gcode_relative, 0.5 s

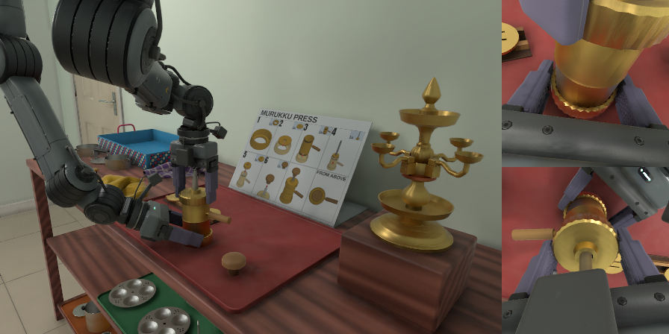R 203 -99 122, 0 0 -100, -10 100 0, 73. L 200 -96 28, 65 -64 -41, -70 -71 0, 73. Base. Camera -364 -581 401, 83 49 -28, 51 -86 1

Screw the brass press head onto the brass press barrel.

T1 G91 G1 X-0.5 Y-0.7 Z1.9 A0.3 B0.3 C-4.1 S84.2
T2 G91 G1 X0.0 Y0.0 Z0.0 A0.0 B0.0 C0.0 S63.2
